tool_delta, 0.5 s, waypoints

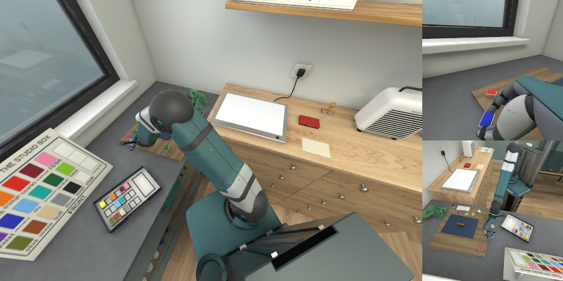R -442 648 432, -57 80 -18, -31 0 95, 15, tips 16 25 125, 15 66 125, 6 43 68. Base. Camera 710, 0 81 59, 100 0 0

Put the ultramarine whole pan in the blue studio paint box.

R537356527514502482485t501507498i501494499m500501498 B500500500
